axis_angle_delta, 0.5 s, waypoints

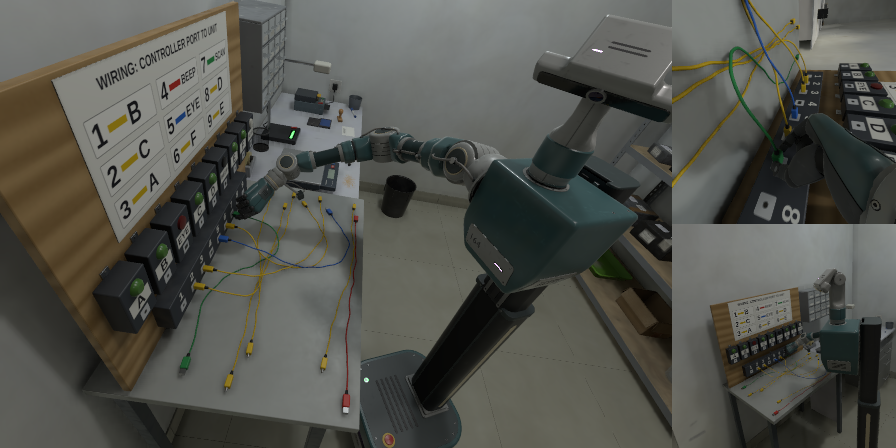R 567 -504 863, 69 -28 -67, 38 93 0, 8, tips 17 31 125, 16 63 126, 7 45 62, -10 43 56, -22 42 51. Base. Camera 610 337 1562, -32 -69 -65, -94 30 15

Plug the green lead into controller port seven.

position: -1.5 0.8 -0.5; rotation: -0.35 -0.94 -0.01 6.6; gripper: 1.1; thumb: -0.1 -0.3 0.0; index: 0.0 0.3 -0.1; middle: 0.0 -0.2 0.9; ring: 0.0 -0.1 0.4; little: 0.0 -0.1 0.3
base: 0.0 0.0 0.0
